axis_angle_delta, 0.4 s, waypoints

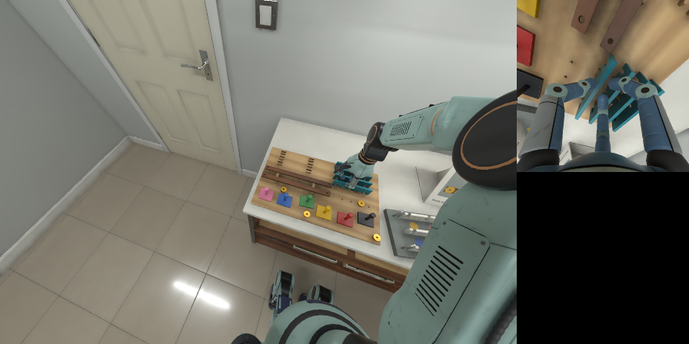R 490 5 861, 1 0 -100, 100 1 0, 21, tips 0 -19 146, 16 9 146, -16 9 146. Base. Head 19 58. Camera 40 233 1473, 51 18 -84, 33 -94 0

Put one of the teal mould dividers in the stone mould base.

position: 0.0 0.0 -1.3; rotation: 0.05 -0.98 0.21 0.1; gripper: 2.1; index: 0.0 0.0 0.0; middle: 0.1 -0.1 0.0
base: 0.0 0.0 0.0
